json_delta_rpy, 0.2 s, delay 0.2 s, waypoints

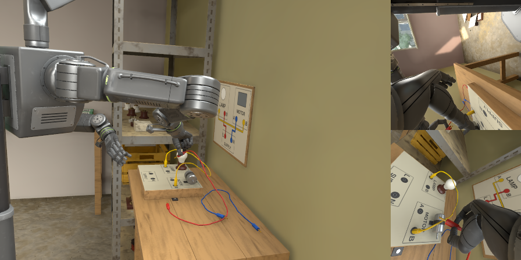R 492 -177 156, 14 -27 -95, 89 46 -1, 2, tips 15 28 90, 15 48 92, 5 38 52, -8 36 47, -18 35 43. L 362 11 114, 52 -63 -58, 77 64 0, 81, tips 13 10 103, 18 -89 104, 3 -90 105, -11 -90 102, -24 -88 86. Base. Camera -267 -942 492, 71 67 -21, 69 -72 7

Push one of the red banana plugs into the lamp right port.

{"right": {"position": {"x": 13.0, "y": 25.1, "z": 3.5}, "rotation": {"roll": -7.2, "pitch": -3.9, "yaw": 9.8}, "grip": 0.00, "thumb": {"thumb_x": -0.1, "thumb_y": 7.0, "thumb_z": -2.6}, "index": {"index_x": 0.9, "index_y": -7.2, "index_z": -3.9}, "middle": {"middle_x": 0.0, "middle_y": 0.0, "middle_z": -0.1}, "ring": {"ring_x": 0.5, "ring_y": -1.2, "ring_z": -0.3}, "little": {"little_x": 0.6, "little_y": -0.7, "little_z": 0.6}}, "left": {"position": {"x": 0.0, "y": -0.4, "z": 0.1}, "rotation": {"roll": -0.6, "pitch": 0.7, "yaw": 0.0}}, "base": {"forward": -0.1, "left": 0.0, "turn_left": 0.0}}
